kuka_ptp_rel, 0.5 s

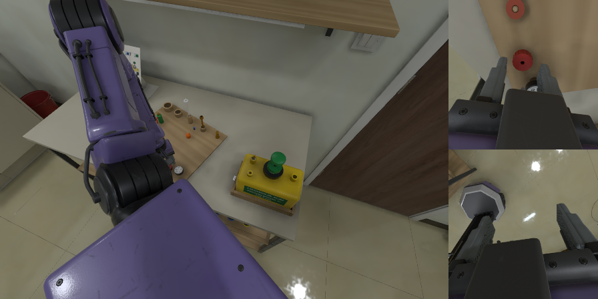R joints 153 6 -54 79 48 -96 -26, 416 -569 465, 0 0 -100, 0 -100 0, 94. L joints 152 51 -55 124 11 -1 -1, 175 515 53, 0 -1 -100, 98 -20 0, 47. Torso joints 822. Base. Head 48 56. Camera 98 53 746, 37 42 -83, 74 -67 0

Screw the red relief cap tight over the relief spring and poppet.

R: PTP_REL {A1 -0.01, A2 0.07, A3 -0.02, A4 -0.03, A5 -0.01, A6 0.01, A7 -0.04}
L: PTP_REL {A1 -3.85, A2 4.08, A3 3.18, A4 -2.64, A5 -0.55, A6 2.42, A7 -0.50}
